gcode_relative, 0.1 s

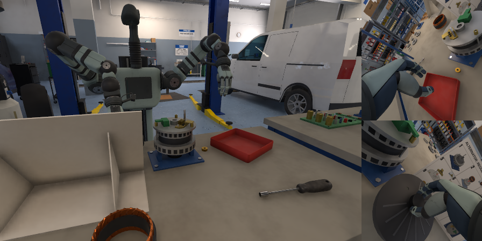R 510 -114 101, 0 0 -100, 100 10 0, 30, tips 13 16 104, 20 59 106, 5 60 105, -8 36 47. L 500 311 243, 1 -1 -100, -97 25 -1, 35, tips 12 -16 105, 20 -63 105, 5 -63 105, -8 -34 56. Base. Camera 1184 -107 384, -89 30 -33, 32 95 1

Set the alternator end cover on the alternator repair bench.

T1 G91 G1 X-0.1 Y-1.6 Z-14.3 A0.0 B0.0 C-0.3 S16.0
T2 G91 G1 X0.0 Y0.0 Z0.0 A0.0 B0.0 C0.0 S34.3
